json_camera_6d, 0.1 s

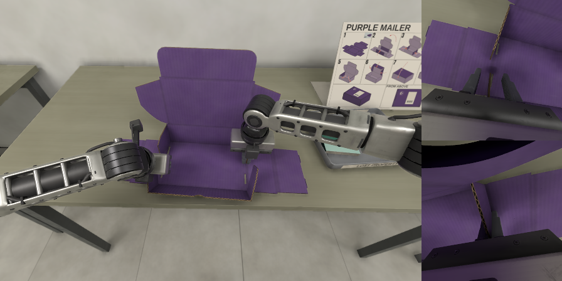R 110 59 606, 0 59 81, 100 6 -5, 3. L -151 68 566, 5 14 99, 100 6 -6, 46. Base. Head 0 50. Camera 516, 0 -65 -76
{"right": {"position": [0.110, 0.059, 0.606], "rotation": [0.080, -0.805, 0.588, 0.997, 0.063, -0.050], "gripper": 0.003}, "left": {"position": [-0.151, 0.068, 0.566], "rotation": [0.071, -0.988, 0.140, 0.996, 0.063, -0.060], "gripper": 0.046}, "base": [0.000, 0.000, 0.000], "head": [0.001, 0.869]}

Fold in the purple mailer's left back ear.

{"right": {"position": [0.112, 0.068, 0.615], "rotation": [0.082, -0.808, 0.583, 0.997, 0.065, -0.051], "gripper": 0.000}, "left": {"position": [-0.148, 0.047, 0.595], "rotation": [0.075, -0.987, 0.141, 0.996, 0.069, -0.053], "gripper": 0.036}, "base": [0.000, 0.000, 0.000], "head": [0.001, 0.869]}
